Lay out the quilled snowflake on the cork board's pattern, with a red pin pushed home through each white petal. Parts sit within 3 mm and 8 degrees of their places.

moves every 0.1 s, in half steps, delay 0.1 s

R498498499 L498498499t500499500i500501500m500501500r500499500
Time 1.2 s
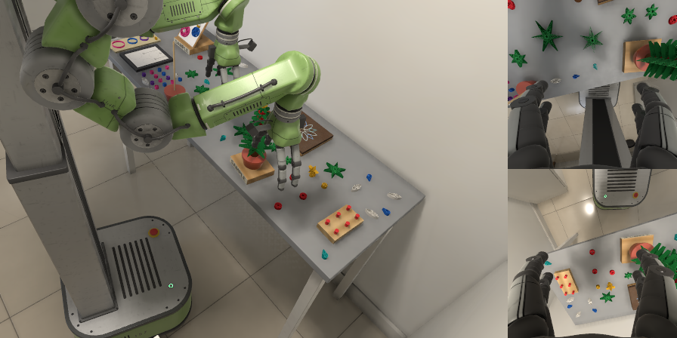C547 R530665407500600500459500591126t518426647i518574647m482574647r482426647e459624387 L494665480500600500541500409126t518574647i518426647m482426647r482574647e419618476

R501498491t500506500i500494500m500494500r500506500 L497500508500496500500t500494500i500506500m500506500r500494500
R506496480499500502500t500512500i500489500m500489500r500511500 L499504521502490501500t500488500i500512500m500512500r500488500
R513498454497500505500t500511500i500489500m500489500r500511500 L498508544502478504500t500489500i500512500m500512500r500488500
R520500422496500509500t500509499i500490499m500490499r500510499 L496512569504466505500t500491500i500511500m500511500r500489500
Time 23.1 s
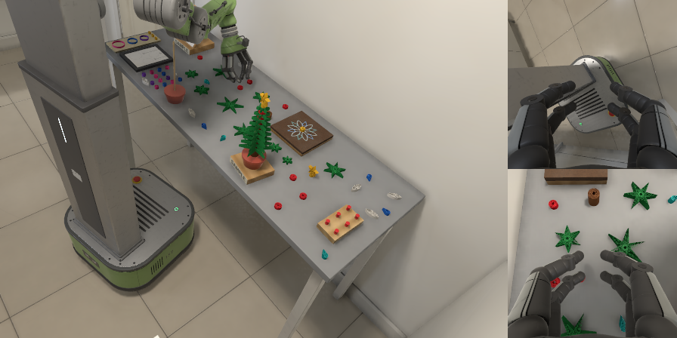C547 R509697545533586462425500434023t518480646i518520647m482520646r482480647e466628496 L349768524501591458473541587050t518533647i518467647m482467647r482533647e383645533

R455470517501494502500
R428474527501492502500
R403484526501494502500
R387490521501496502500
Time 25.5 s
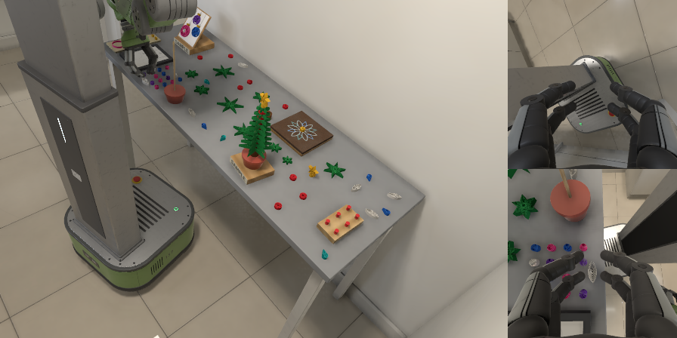C547 R423704545533586462424500435023t518480646i518520647m482520646r482480647e441630505 L349768524501591458473541587050t518533647i518467647m482467647r482533647e383645533

R506534494503498501500
R504530495
R501520497
R501510497500500500500
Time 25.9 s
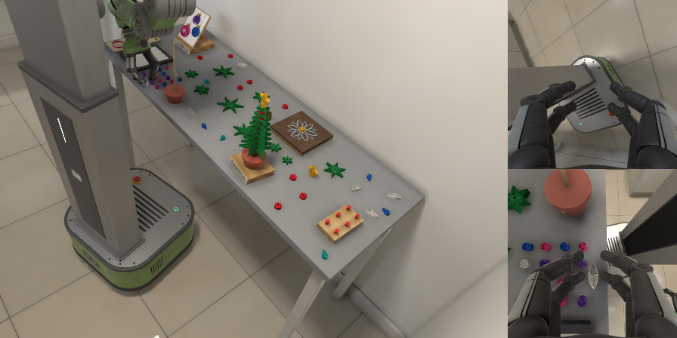C547 R424710544533587463425500434023t518480646i518520647m482520646r482480647e441633504 L349768524501591458473541587050t518533647i518467647m482467647r482533647e383645533

hold
hold
Rt500504500i500495499m500496500r500504500
hold
Rt500504500i500496500m500496500r500505500
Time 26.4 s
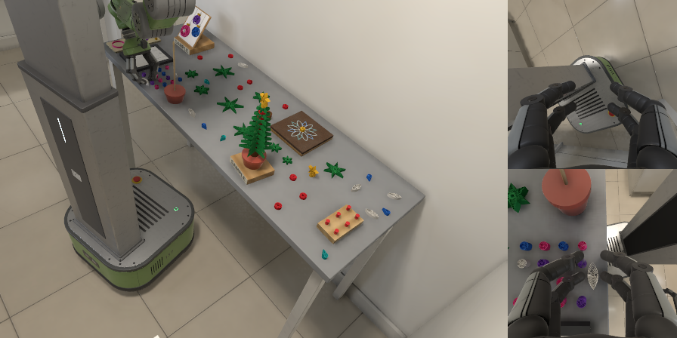C547 R424710544533587463425500434022t518481646i518519647m482519646r482480646e441633505 L349768524501591458473541587050t518533647i518467647m482467647r482533647e383645533

Ri500497499m500497499r500504499
Ri500497499m500497499
Rt500501499i500497499r500503499
hold
Rt500501500
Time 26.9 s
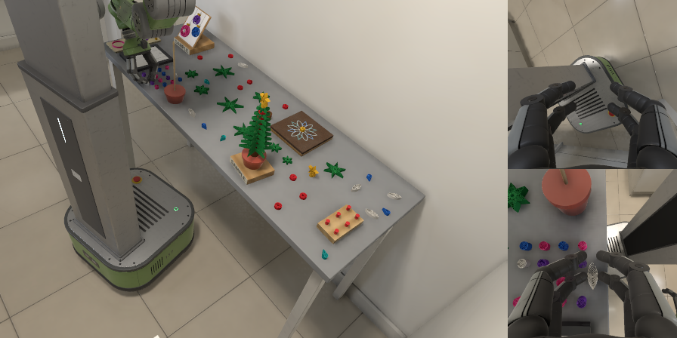C547 R424711544533587463425500434010t518486646i518512645m482515646r482485646e441633505 L349768524501591458473541587050t518533647i518467647m482467647r482533647e383645533

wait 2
Rm500498500
R501494497i500499500
R501480497
R513462502r500502500
R529448507t500499500i500503501m500500501r500500501
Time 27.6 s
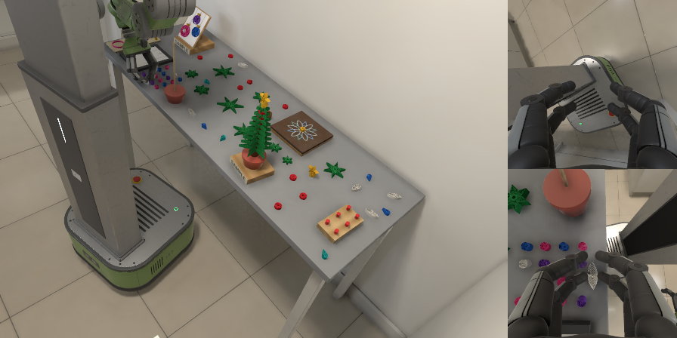C547 R424709544533587463425500434010t518486646i518512645m482515646r482485646e442632504 L349768524501591458473541587050t518533647i518467647m482467647r482533647e383645533

R558444515
R591452522497498499500m500499501
R615462525m500499500
R626472524499498498500r500501500e536480495
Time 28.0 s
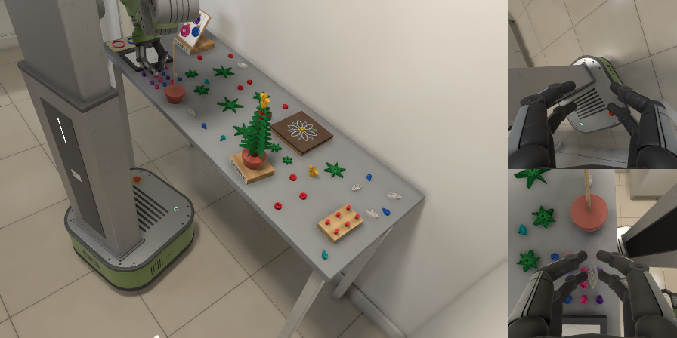C547 R435698547533587463425500434013t518485646i518514646m482516647r482484647e447628502 L349768524501591458473541587050t518533647i518467647m482467647r482533647e383645533

R630478519m500499499e536482492 Le500500500
R629482513499496498500
R632484505
R633482500
